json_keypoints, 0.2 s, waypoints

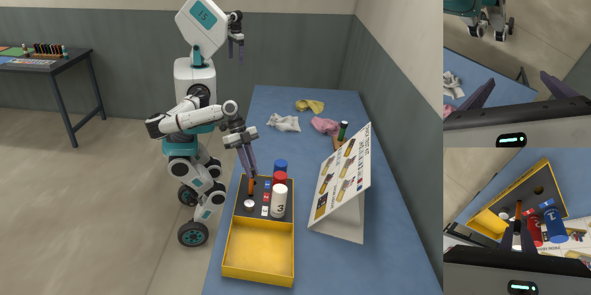R 219 -677 162, 25 -48 -84, 89 46 0, 18. L 314 343 258, 0 0 -100, -31 95 0, 128. Base. Camera 13 -1537 888, 9 82 -57, 99 -12 -1
{"right": {"points": [189.3, -619.3, 263.0, 202.0, -686.1, 162.3, 235.6, -668.9, 162.2]}, "left": {"points": [313.9, 343.5, 377.6, 291.0, 413.7, 257.5, 337.3, 273.1, 257.7]}, "base": [0.0, 0.0, 0.000]}

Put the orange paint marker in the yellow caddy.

{"right": {"points": [190.2, -620.0, 261.5, 205.6, -685.4, 160.8, 233.8, -671.0, 160.8]}, "left": {"points": [314.1, 343.2, 377.6, 291.2, 413.4, 257.5, 337.5, 272.8, 257.7]}, "base": [0.1, 0.0, 0.000]}
